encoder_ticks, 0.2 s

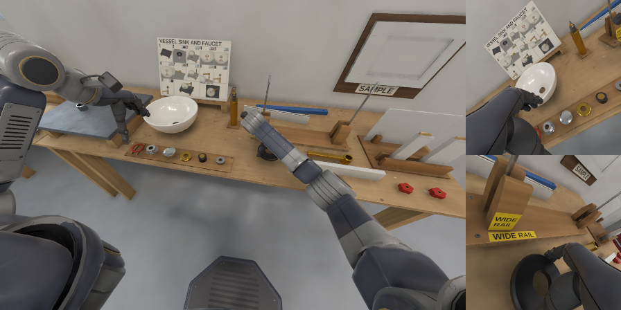R joints 0 63 -56 57 10 -105 90, 614 -94 800, -3 -3 -100, 60 -80 1, 96, tips 15 -12 123, 21 107 124, 4 108 125, -16 132 109, -33 111 97. L joints 74 84 -49 106 77 -98 24, 447 349 1034, 0 0 -100, -100 0 0, 96, tips 15 12 123, 21 -106 124, 4 -106 125, -13 -107 122, -28 -104 102. Torso joints 473. Base. Camera 111 11 1330, 65 8 -76, 13 -99 0
2045,2760,1409,2698,2162,858,3068,96,15,-12,123,21,107,124,4,108,125,-16,132,109,-33,111,97,2892,3002,1488,3253,2927,936,2317,96,15,12,123,21,-106,124,4,-106,125,-13,-107,122,-28,-104,102,473,0,0,2048

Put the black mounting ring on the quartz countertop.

2046,2751,1400,2750,2164,853,3038,90,15,3,127,21,98,126,5,105,125,-16,132,109,-33,111,97,2892,3002,1488,3254,2927,936,2317,96,15,12,123,21,-106,124,4,-106,125,-13,-107,122,-28,-104,102,473,0,0,2048
